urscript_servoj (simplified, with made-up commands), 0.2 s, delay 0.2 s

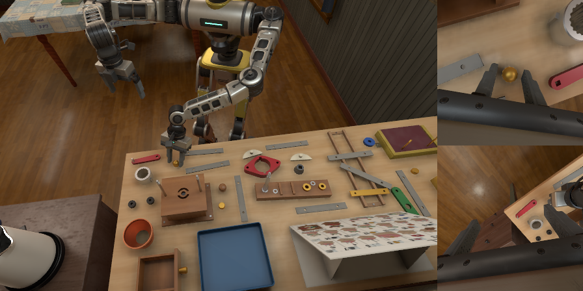R joints 113 37 -99 80 -72 98 -136, 501 -202 270, 0 0 -100, 0 100 0, 110. L joints 77 2 -94 57 -120 64 58, 597 -24 22, 42 -5 -91, -10 -99 1, 42. Torso joints 385. Base. Camera 1001 323 827, -54 -21 -82, -30 95 -4
right: servoj([1.9776, 0.6395, -1.7364, 1.4049, -1.2634, 1.7037, -2.3823])
right: rq_move(0)
left: servoj([1.3401, 0.0303, -1.6428, 1.0010, -2.0922, 1.1227, 1.0108])
left: rq_move(158)
set_torso([0.385])
set_base([0.000, 0.000, 0.0000])

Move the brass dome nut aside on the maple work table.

left: servoj([1.3303, 0.0264, -1.6475, 0.9919, -2.0989, 1.1119, 1.0116])
